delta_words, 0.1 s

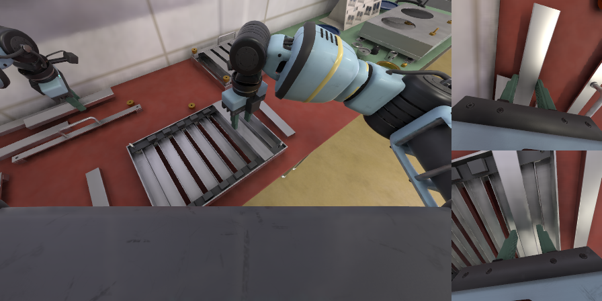R 48 361 314, 0 100 1, 81 -1 58, 40. L -529 383 418, -11 98 15, 58 19 -79, 36. Base. Head 0 60. Camera 420, 0 87 50, 100 0 0

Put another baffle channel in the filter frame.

R right 15 up 23 away 16 cw 1 open 3 L right 17 up 33 near 11 tipaway 7 ccw 4 tipleft 5 close 9 B500500500 E500500
